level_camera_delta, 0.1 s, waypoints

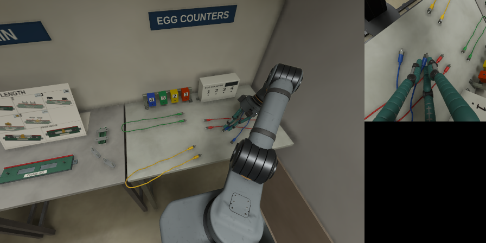R 253 743 568, -56 82 -14, -80 -58 -17, 18. Base. Camera 809, 0 78 63, 100 0 0

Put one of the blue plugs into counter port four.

R503492508500509495482 B500500500
